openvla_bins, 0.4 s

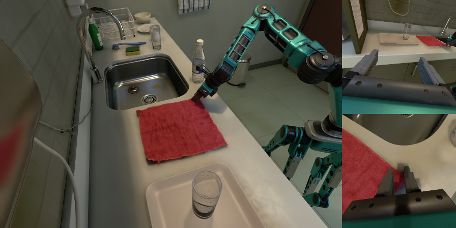R 124 -84 905, -43 43 80, 50 -62 60, 26. L 725 193 339, -99 12 11, 1 -66 75, 94. Camera 592, -5 -72 -69

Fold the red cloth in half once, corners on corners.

128 128 128 128 128 128 64 128 128 128 128 128 128 255
